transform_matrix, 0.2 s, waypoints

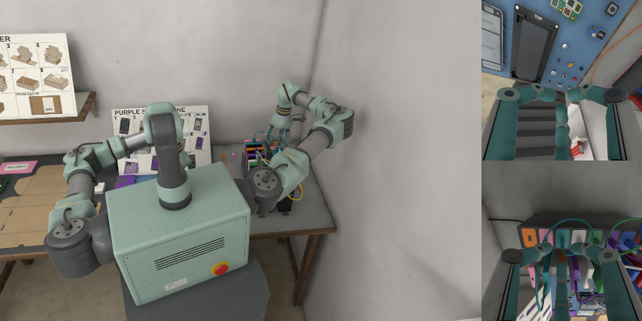R 469 -524 187, 1 6 -100, -71 71 3, 34, tips 0 -25 147, 21 12 146, -21 12 147. L 401 -93 158, -20 -9 -98, 58 -82 -4, 19, tips 0 18 133, 15 -9 133, -15 -9 133. Base. Camera -435 54 1002, 69 -31 -66, -40 -92 2
right matrix: -0.707 -0.707 0.015 0.469 -0.705 0.707 0.055 -0.524 -0.049 0.029 -0.998 0.187; gripper: 0.034; thumb: 0.000 -0.025 0.147; index: 0.021 0.012 0.146; middle: -0.021 0.012 0.147
left matrix: 0.793 0.575 -0.199 0.401 0.571 -0.817 -0.086 -0.093 -0.212 -0.045 -0.976 0.158; gripper: 0.019; thumb: 0.000 0.018 0.133; index: 0.015 -0.009 0.133; middle: -0.015 -0.009 0.133
base: 0.000 0.000 0.000

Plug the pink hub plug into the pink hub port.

right matrix: -0.707 -0.707 0.013 0.469 -0.706 0.706 0.055 -0.524 -0.048 0.030 -0.998 0.229; gripper: 0.074; thumb: 0.000 -0.046 0.147; index: 0.040 0.023 0.147; middle: -0.040 0.023 0.147
left matrix: 0.793 0.575 -0.203 0.402 0.569 -0.817 -0.089 -0.094 -0.217 -0.045 -0.975 0.156; middle: -0.015 -0.008 0.133
